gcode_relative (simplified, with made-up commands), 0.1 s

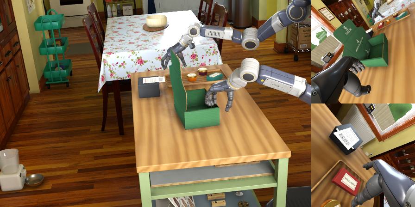R 685 -443 96, 1 -25 -97, 100 6 0, 96, tips 15 -12 123, 24 104 125, 6 106 125, -10 39 68, -21 38 62. L 538 246 152, 11 -13 -99, -66 73 -17, 52, tips 15 -13 125, 21 -80 125, 4 -80 125, -13 -81 122, -28 -82 109. Base. Camera 778 1797 866, 1 -91 -40, -100 2 -7

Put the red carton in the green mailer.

T1 G91 G1 X-1.6 Y1.2 Z-3.4 A0.2 B-0.1 C0.0 S79.2
T1 M100 (thumb) 0.0 3.1 0.3
T1 M100 (index) 0.0 -5.0 -0.1
T1 M100 (middle) 0.0 -4.4 0.0
T2 G91 G1 X0.0 Y0.0 Z0.0 A0.0 B0.0 C0.0 S52.2
